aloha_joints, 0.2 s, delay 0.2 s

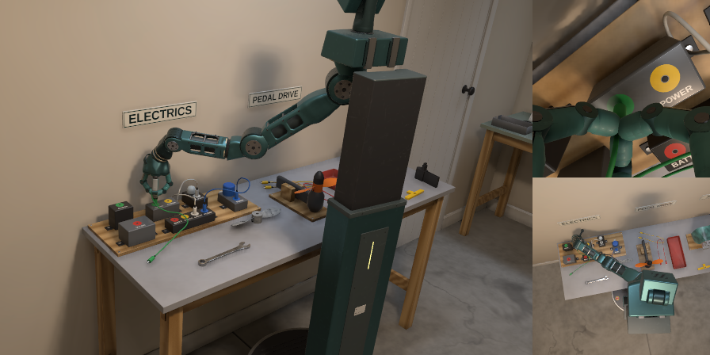R joints -56 44 50 -16 -57 -153, 435 473 893, 0 1 -100, -83 -55 -1, 2, tips 0 -10 137, 5 3 134, -10 6 137. Torso joints 728. Base. Camera -1202 1118 1773, 76 -51 -41, -52 -85 9
[-0.969, 0.761, 0.877, -0.286, -0.986, -2.679, 0.01, 0.000, -0.010, 0.137, 0.005, 0.003, 0.134, -0.010, 0.006, 0.137, 0.728, 0.000, 0.000, 0.000]

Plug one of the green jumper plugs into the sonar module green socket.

[-0.966, 0.764, 0.821, -0.295, -0.950, -2.668, 0.00, 0.000, 0.002, 0.129, -0.005, -0.003, 0.126, 0.005, -0.003, 0.125, 0.727, 0.000, 0.000, 0.000]
